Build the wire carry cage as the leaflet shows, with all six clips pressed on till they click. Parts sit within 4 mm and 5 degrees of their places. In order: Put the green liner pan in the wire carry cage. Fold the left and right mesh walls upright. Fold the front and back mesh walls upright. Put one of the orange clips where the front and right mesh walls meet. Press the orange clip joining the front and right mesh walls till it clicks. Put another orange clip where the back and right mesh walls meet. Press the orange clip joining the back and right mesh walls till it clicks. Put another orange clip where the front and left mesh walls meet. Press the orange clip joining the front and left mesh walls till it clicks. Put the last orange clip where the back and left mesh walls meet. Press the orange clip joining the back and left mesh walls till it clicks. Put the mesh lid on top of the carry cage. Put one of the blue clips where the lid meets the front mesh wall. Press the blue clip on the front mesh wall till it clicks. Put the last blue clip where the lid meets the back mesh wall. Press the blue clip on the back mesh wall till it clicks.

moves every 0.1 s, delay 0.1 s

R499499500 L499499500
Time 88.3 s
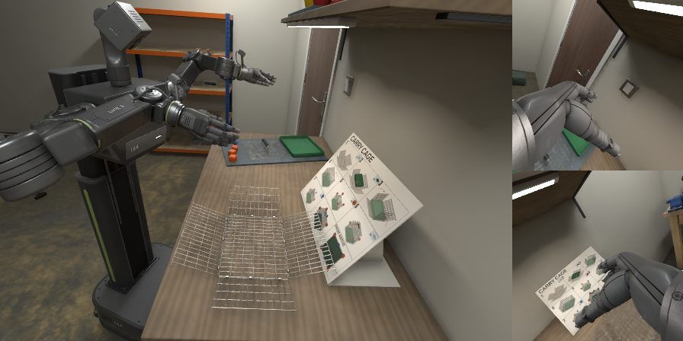C530 R485558410580533551552504415081t513490603i518589604m503590605r489590602l476588586e407555342 L519549533590531470469498405081t513510603i518411604m503411605r489410602l476412586e428542583

hold
Li501500500r500509501l500502501
Lm501500500r500536496l502520506
Li502500500m502500500r502554473l505545497
R498500499 Lr502545457l506552474
Lr502522461l504534460
Ll502512467
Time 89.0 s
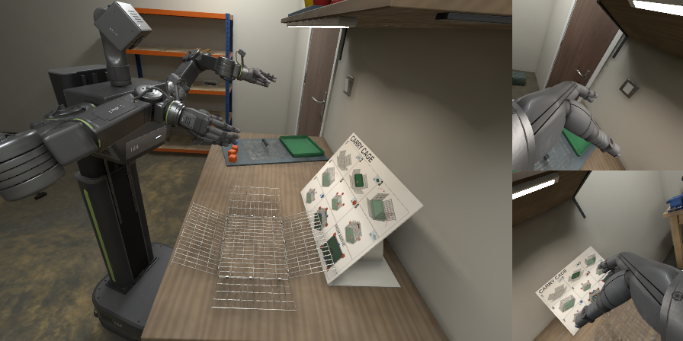C530 R485558410580533551552504415081t513490603i518589604m503590605r489590602l476588586e407555342 L519549533590531470469498405081t513510603i519411604m505411605r491463579l480456584e428542583

Ll500501487
Lr500500498l501500498
Rm500499500 Lr500500498l500500498
Ri498500500m500484499r500491501l500498501
Ri496500500m500463488r500464495l502480506 Lr500500498l500499498
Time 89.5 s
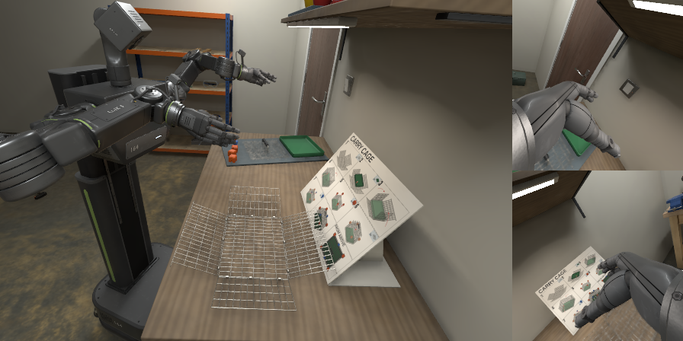C530 R485558410580533551552504415081t513490603i518589604m503589605r489590602l476588586e407555342 L519549533590531470469498405081t513511603i520411604m505411605r491467558l482468552e428542583

Ri496500500m501452468r502446473l505455497
Ri497500500m502463463r502455456l506448474
Rm502483472l504466460 Lr500499499
Rr501496480l502488467
Rm500499494l500499487
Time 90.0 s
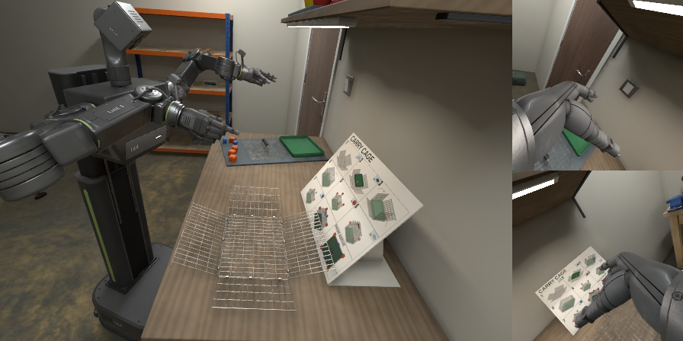C530 R485558410580533551552504415061t513490603i513589604m505537568r491533561l482532559e407555342 L519549533590531470469498405081t513511603i520411604m505411605r491466556l482467550e428542583

Rm500500496r500501496l500500496
Rr500501496l500501498 L499501498499501500500
Rl500501498 L502506492493503502500e505502500
L507516481481506505500e511504500
L512527467466509510500e518507500
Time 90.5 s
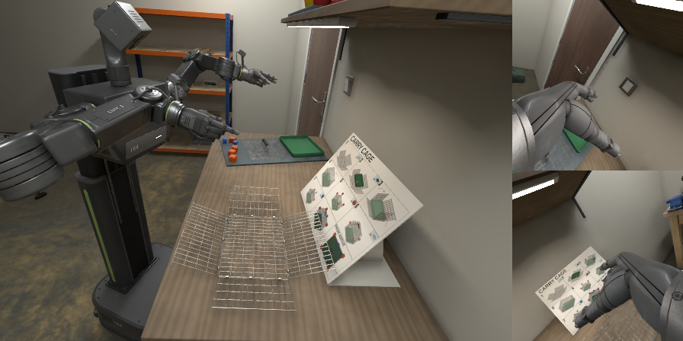C530 R485558410580533551552504415061t513489603i513589604m505537563r492534556l482533550e407555342 L519550531589531467467493406081t513511603i520411604m505411605r491466556l482467550e428543583

L515536452450511516500e525511499
L514541439434511522500e530517498
L510539429419507530500e533522497
L506531424405501540500e534528496
L505518426394493551500e534535495
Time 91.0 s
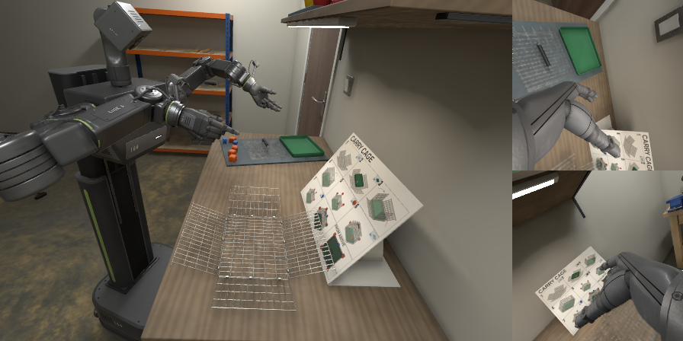C530 R485558410580533550552504415061t513489603i513589604m505537563r492534555l482533550e407555342 L525566506575511435473415455081t513511603i520411604m505411605r491466556l482467550e440548582

L510504437387485561500e531543494
L520493457384479570500e526547493
Re500500500 L534488484383475576500e520551493
L549493512383473578500
L559508540386470576500
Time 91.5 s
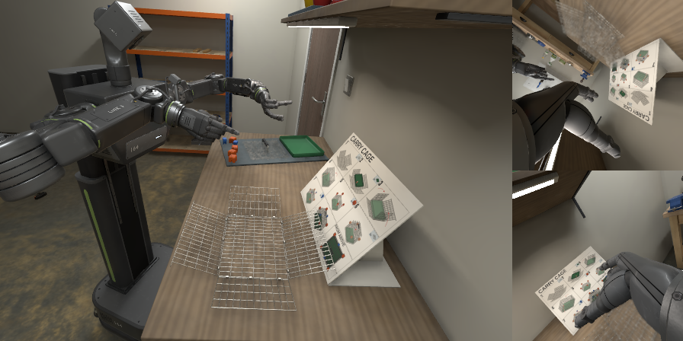C530 R485558410580533550552504415061t513489603i513589604m505537563r492534555l482533550e407555342 L534566487593501462537483591081t513511603i520411604m505411605r491466556l482467550e452566579

L562527562393468570500e500555492
L556547576402467562500e493550493
L543561579414466552500e490543493
L529566573429467542500e489535494
L516561561445471532500e490527495
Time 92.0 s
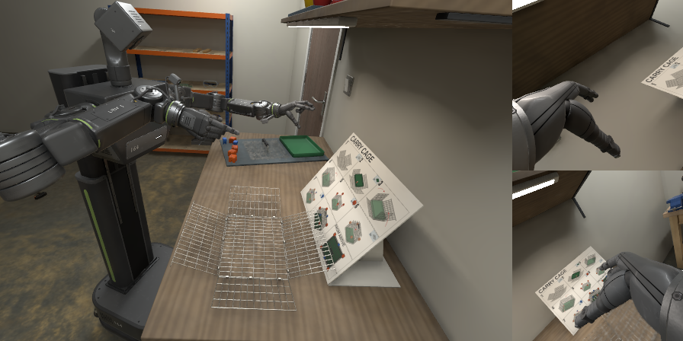C530 R485558410580533551552504415061t513489603i513589604m505537563r492534555l482533550e407555342 L558584514582547467454588512081t513511603i520411604m505411605r491466556l482467550e452587576

L507547544462478521500e492518497
L501528525479486512500e496510498
L499512511491493505500
hold
hold
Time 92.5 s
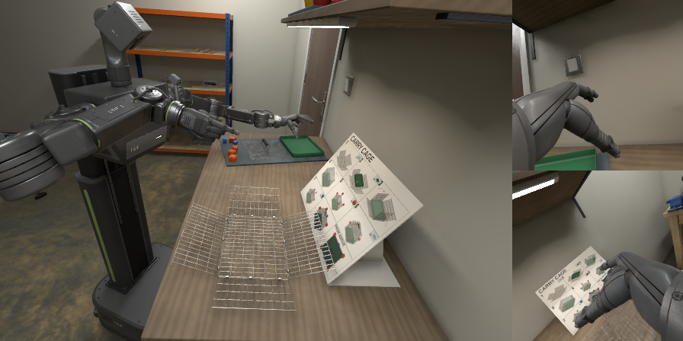C530 R485558410580533551552504415061t513489603i513589604m505537563r492534555l482533550e407555342 L561599528577553464436567462081t513511603i520411604m505411605r491466556l482467550e449595575

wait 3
L498498500
hold
L497498499
L498498499
hold
hold
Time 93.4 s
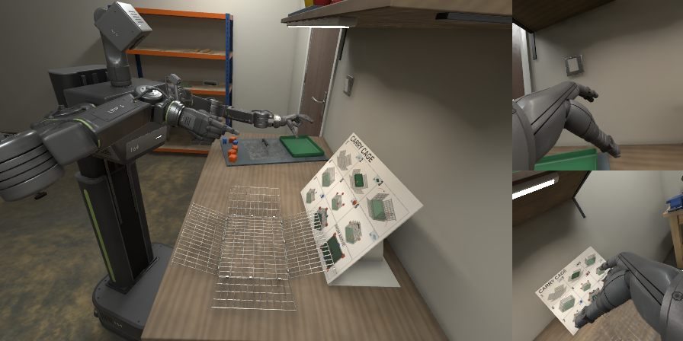C530 R485558410580533551552504415061t513489603i513589604m505537563r492534555l482533550e407555342 L561599528577553465437567462081t513511603i520411604m505411605r491466556l482467550e448595575

hold
R501509496497497500500t500505501i500496501 L496502506502499502500t500495501i500508501m500505500
R503520493493494501500 L493506512504499504500t500490501i500513501m500511500
R505532488488490502500i500495501 L491509518506498506500t500489501i500514501m500512500
R507540484486488503500t500505501i500495501 L490511520507497507500t500487500i500511500m500512500
R508545482484486503500t500501500i500499500 L489512523507497508500t500488500i500511500m500512500
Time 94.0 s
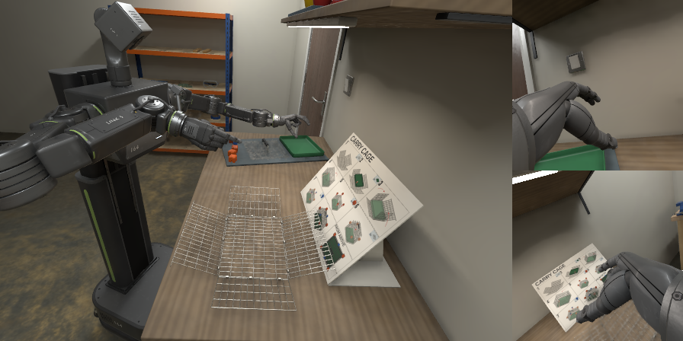C530 R486566408575539553559497419053t513494604i513584605m505537563r492534555l482533550e404559340 L559602533575558469434566464065t513500605i520425606m505421605r491466556l482467550e447592577

R509547482483486503500t500501500e476516492 L488514525508497508500t500488500i500511500m500512500
R508547483483485503500e480512495 L487516527509497509500t500487500i500511500m500512500e492490505
R508547483483486503500e485510496 L487517528509496509500t500488500i500512500m500512500e488489507
R509547483484486504500e490510497 L487518528509496509500t500490500i500506500m500510500
R509547483483486504500e494508498 L488518528509496509500t500497500i500505500m500505500
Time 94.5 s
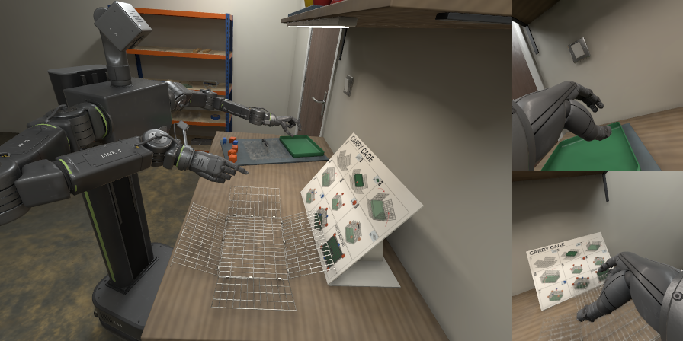C530 R490587401560557556575482437052t513496604i513583605m505537563r492534555l482533550e394566337 L554609545568570480427561469029t513482605i520442606m505440605r491466556l482467550e441586581

R509547483483486503500e499507500 L488519527510496510500t500497500m500503500
R509547483483486503500 L488519527510496510500t500496499i500504499m500503499
R509547484484486503500 L489519525509497509500t501482495i499510497m500510497r500500498l500500498
R509546484483486504500 L490519522508497508500t500498500i500501500m500501500r500501500l500501500
R509547484483486504500 L492517518507497507500i500497501m500498501r500500501l500501500
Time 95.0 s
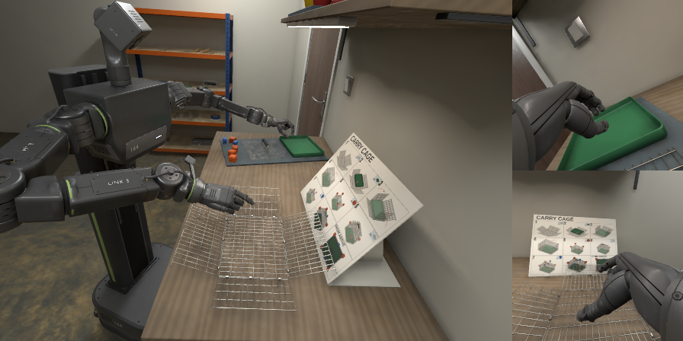C530 R494609393545573551588473461052t513496604i513583605m505537563r492534555l482533550e393569337 L549618557558581494421555473009t513471603i519450604m505449604r492466555l482467549e437583583

R509545484483486503500 L494515513506497506500r500500501l500500501e497504500
R507539486486488503500 L495512509504498504500
R505531489489490502500 L496509506503499503500
R503519493493494501500 L497506504
R501511496496497501500 L498503502
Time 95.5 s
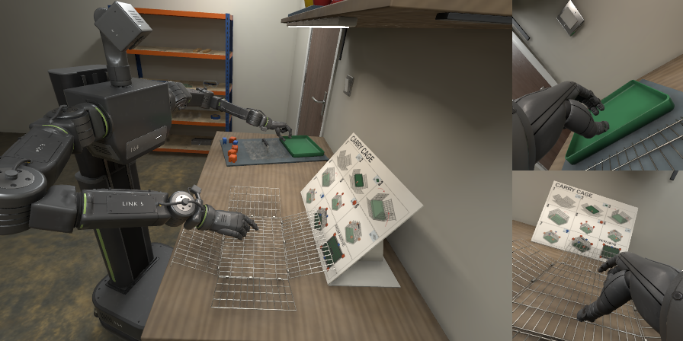C530 R497627387532585542595472484052t513496604i513583605m505537563r492534555l482533550e399570338 L547625562552585502418551475019t513476604i520445606m505445605r492466556l482467550e436585583

L499501500501500501500
hold
hold
hold
R499499500 L498499500
hold
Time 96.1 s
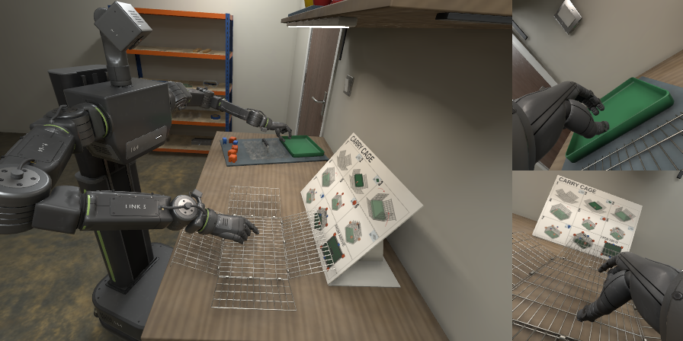C530 R498629386531586540595472486052t513496604i513583605m505537563r492534555l482533550e401570339 L547626563551586503417550475019t513476604i520445606m505445605r492466556l482467550e436584583

hold
R498498500
hold
hold
hold
R499510499e502505501 L499509500
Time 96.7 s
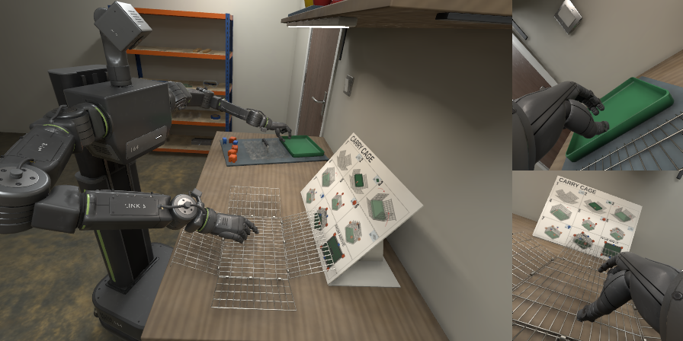C530 R497629387531586540595472486052t513496604i513583605m505537563r492534555l482533550e401569339 L547626563551586503417550475019t513476604i520445606m505445605r492466556l482467550e436584583

R499519499e504511502 L499518500
R499523500e503516502 L499524500
R498518500 L499523500t500497500i500504500m500503500
R493511500 L499516500t500495500i500506500m500505500
R487504499 L498509500t500495500i500506500m500505500
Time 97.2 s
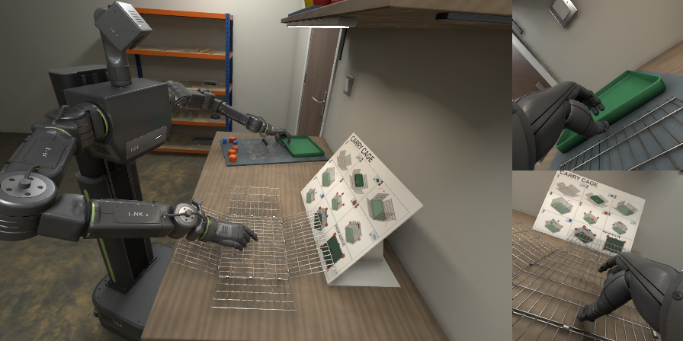C530 R497636387531586540595472486052t513496604i513583605m505537563r492534555l482533550e402574339 L547634563551586503417550475017t513475604i520446606m505446605r492466556l482467550e437586582

R482501499 Lt500495500i500506500m500505500
R480500499 Lt500496500i500506500m500505500
R480500500 Lt500496500i500506500m500505500
R481500500t499496499 Lt500495500i500506499m500506500
R487500500 Lt500499500i500503499m500502500
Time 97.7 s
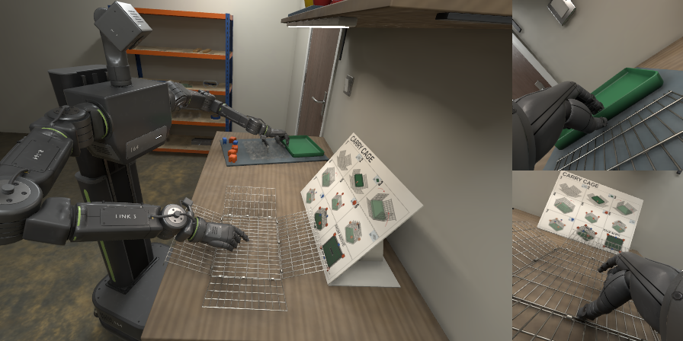C530 R490636387531586540595472486049t513498605i513583605m505537563r492534555l482533550e395576338 L547635563551586503417550475003t513469605i520454606m505454606r492466556l482467550e437588582

Rt499495499 L499499499t503478490i497513494m499510494r500500499l501500499
R501499500 Lt507460472i494522487m498518486r500500497l501500498
R506498500t498495499 Lt510452456i491528481m498525480
R507494499 Lt510454458l501500498
R505487499t499500500 Lt510456460i491529481m497526480r500500498l501500498
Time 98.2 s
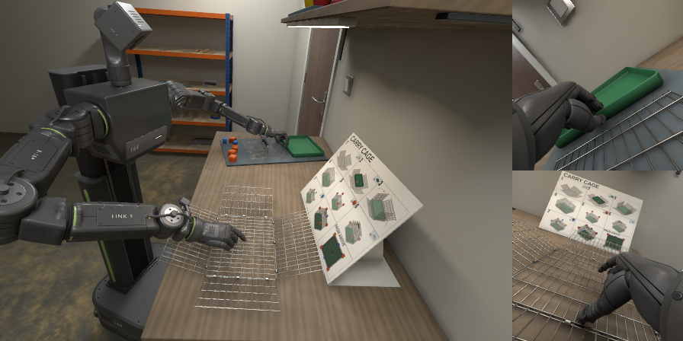C530 R489636387531586540595472486054t512494604i513583605m505537563r492534555l482533550e394576337 L547636563551586503417550475000t513464603i520456605m505455605r492466553l482467548e438588582

R502473499t500502500 Li491530481r500500498
R500460500t501503501 Lr500500498l500500498
R499451500e496462499
R498449500e496460500 Li491530480r500500498l500500498
R498461500
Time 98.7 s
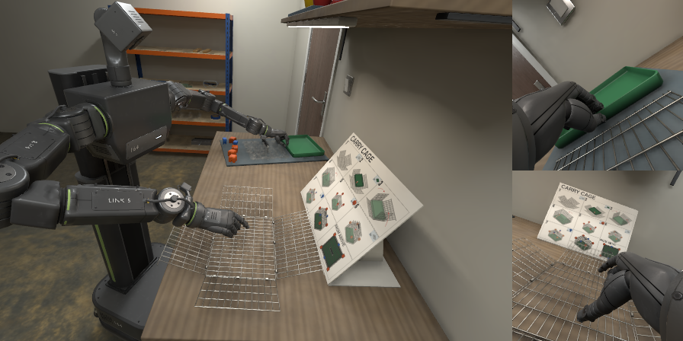C530 R491622387531586540595472486052t513496605i513583605m505537563r492534555l482533550e394567337 L547636563551586503417550475000t513464603i520456606m505456605r492467551l482467546e438587582

R499478500
R499492500 Lr500499498l500499499
hold
R499499499
hold
hold
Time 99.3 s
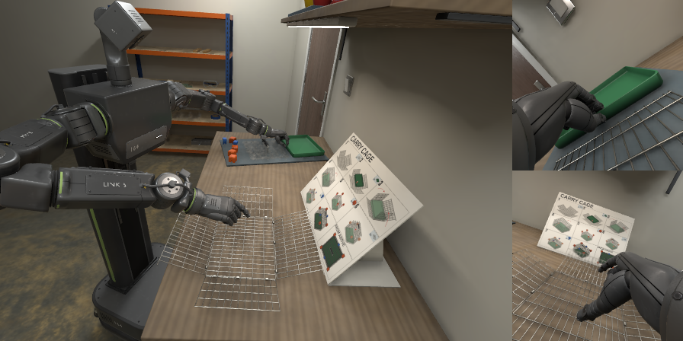C530 R491614387531586540595472486052t513496605i513583605m505537563r492534555l482533550e393559337 L547636563551586503417550475000t513464603i520456606m505456605r492466548l482466544e438587582

hold
R499495500e501495500 L498494500e500496500
R499487500e501488500 L498486500e500488500
R498478500e501478500 L499476500e501479500
R498471499e500472500 L499469500e500473500
R498466499e500468501 L498464500e500470501
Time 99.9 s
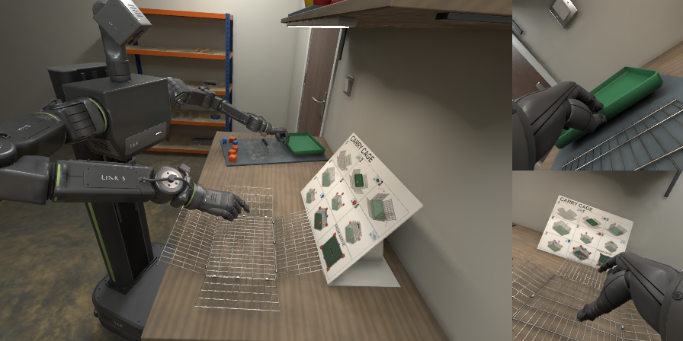C530 R491609387531586540595472486052t513496605i513583605m505537563r492534555l482533550e393555337 L547631563551586503417550475000t513464603i520456606m505456605r492466548l482466544e438583582

R499469499e500471500 L498467499e499473501
R499473500e501474500 L498471499e500475500
R499474500e501474500 L499472500e500475500
R499475499e501475500 L499474500t509457461r500499499l500499499e500476500
R498480499e501479500 L498479500e501479499
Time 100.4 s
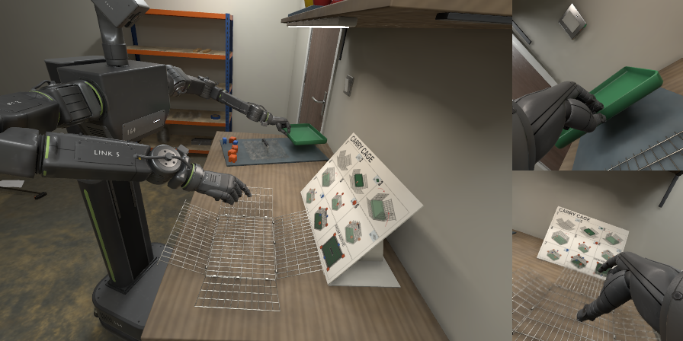C530 R491596387531586540595472486052t513496605i513583605m505537563r492534555l482533550e393543337 L547618563551586503417550475000t513464603i520456606m505456605r492466548l482466544e438571582

Re501487500 Le501488498
hold
hold
L499498499500500499500i491530479m497526479r499499499
hold
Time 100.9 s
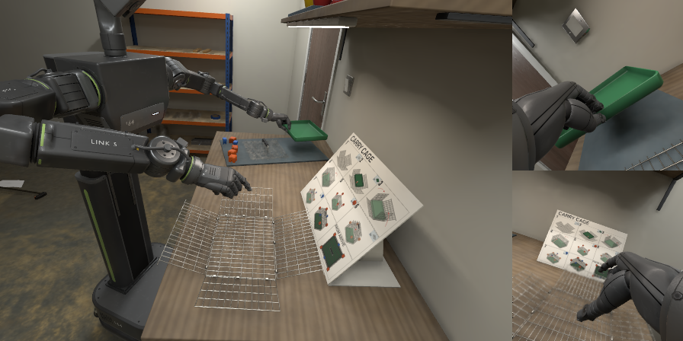C530 R491593387531586540595472486052t513496605i513583605m505537563r492534555l482533550e393537337 L547614563551586503417550475000t513464603i520456606m505456605r492465547l482465543e438566582

hold
B500499501
B500493505
B501483512
B502471520
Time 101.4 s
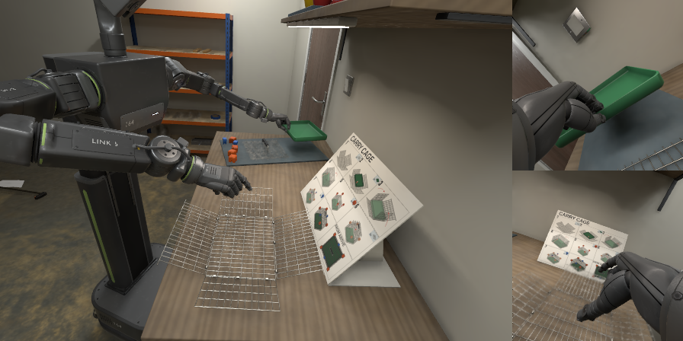C530 R491592387530586540595472487052t513496605i513583605m505537563r492534555l482533550e393537336 L546615563551586503417550474000t513465603i520456605m505456605r491464547l482465543e437566581

B502459528
B503450534
B504443539
B505438542
B505435545
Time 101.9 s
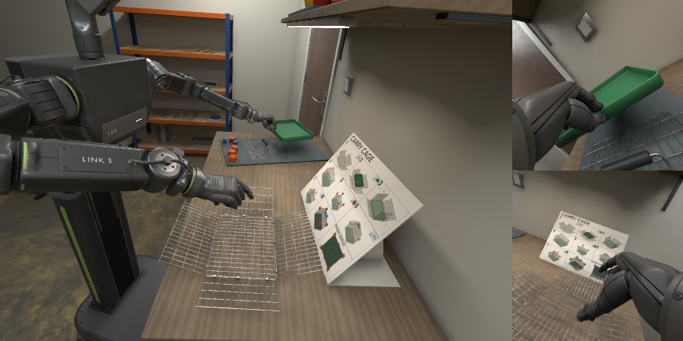C530 R493592375525586544596472499052t513496605i513583605m505537563r492534555l482533550e400537316 L526614557550586509421550465000t513465603i520456605m505456605r491464547l482465543e418566565

B505434546
B505436545
B504440541
B504446537
B503453532
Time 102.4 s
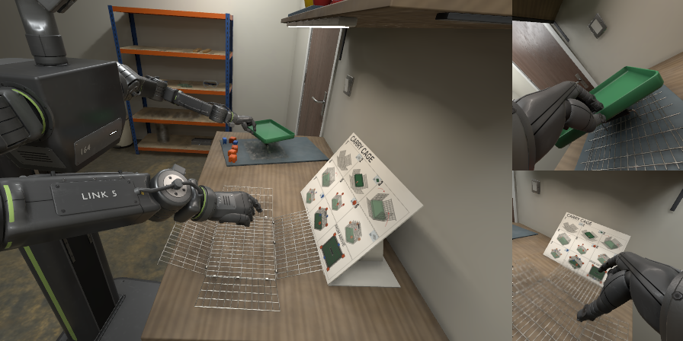C530 R498593361518586547595472514052t513496605i513583605m505537563r492534555l482533550e417537288 L501614546548586518428550452000t513465603i520456605m505456605r491464547l482465543e392566536

Lt509457462 B502462526
B501473519
B501485511
hold
hold
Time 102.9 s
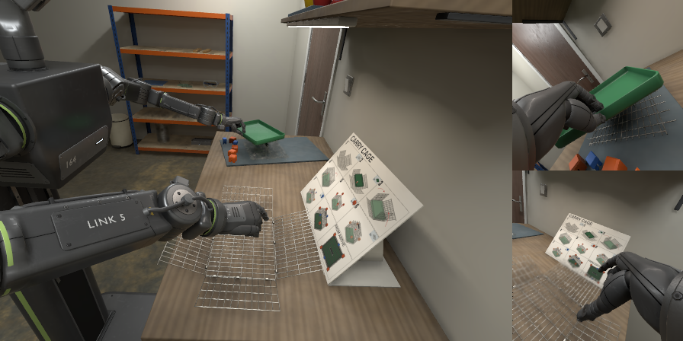C530 R501593355514586549594472521052t513496605i513583605m505537563r492534555l482533550e427537275 L490613540547586521432550447000t513465603i520456605m505456605r491464547l482465543e381566519

hold
hold
L499496498501500499500
hold
hold
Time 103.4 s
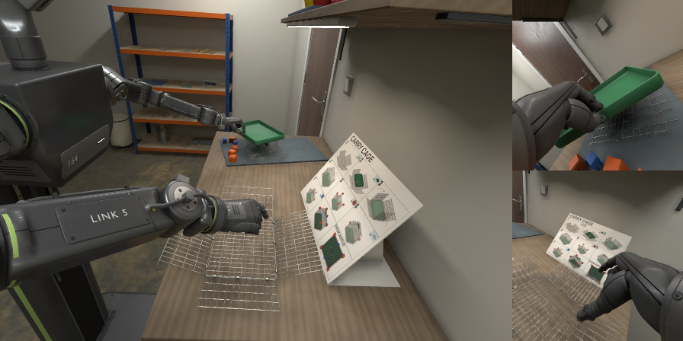C530 R501592356514586549594472521052t513496605i513583605m505537563r492534555l482533550e427537275 L490614541547586521432550447000t513465603i520456605m505456605r491464547l482465543e381566519

L498499500
hold
hold
hold
R503501497501501501500 L498490490
